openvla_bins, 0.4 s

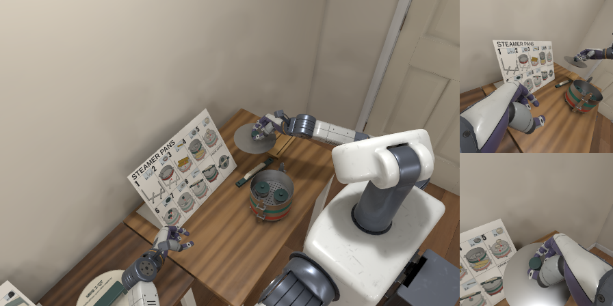R 98 -74 1389, -69 52 49, -11 -75 65, 12, tips 15 28 124, 15 66 125, 7 45 63, -10 43 56, -22 42 51. L -132 270 1131, 72 17 68, 41 69 -60, 11, tips 15 -29 124, 15 -65 125, 7 -43 74, -10 -41 66, -22 -39 60. Base. Camera 1233, -3 -65 -76

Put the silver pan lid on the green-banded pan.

150 179 81 127 106 103 0 128 128 128 128 128 128 128 128 128 128 128 128 128 128 128 128 128 128 128 128 128 29 128 128 128 128 128 128 128 128 128 128 128 128 128 128 128 128 128 128
